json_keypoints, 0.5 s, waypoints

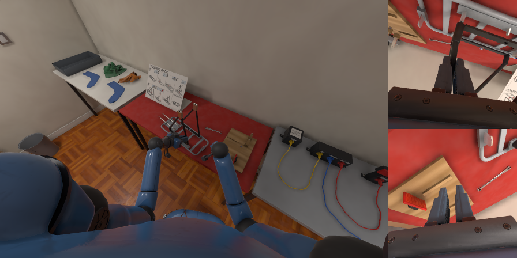R 512 -72 103, 49 -8 -87, 62 73 28, 15. L 558 145 115, 64 -52 -56, 54 83 -15, 10. Base. Camera 105 13 804, 61 10 -78, 17 -99 0
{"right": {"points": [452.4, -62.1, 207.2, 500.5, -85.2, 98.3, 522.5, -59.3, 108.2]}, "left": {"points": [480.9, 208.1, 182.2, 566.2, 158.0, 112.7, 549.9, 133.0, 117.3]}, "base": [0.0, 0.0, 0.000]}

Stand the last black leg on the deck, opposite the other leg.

{"right": {"points": [452.5, -62.1, 207.1, 500.6, -85.2, 98.2, 522.6, -59.3, 108.1]}, "left": {"points": [481.1, 206.3, 168.6, 564.1, 152.6, 99.9, 553.3, 136.0, 102.7]}}
